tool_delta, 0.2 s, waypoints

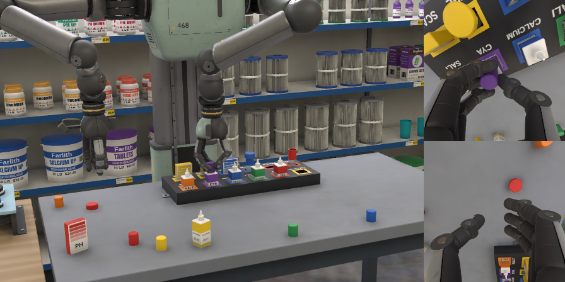R -321 471 1565, 0 100 -1, -33 1 94, 28, tips 0 -24 145, 23 22 147, 0 22 146, -23 22 146. L -11 514 1691, -1 100 0, 98 1 -21, 17, tips 0 11 142, 23 -4 142, 0 -24 148, -23 -5 142. Base. Camera 608, -1 25 97, 100 3 0

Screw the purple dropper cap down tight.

R500500500t500500500i500500500r500500500 L499501500499500558485t500486493i500502500m500527491r500501500 B500500500
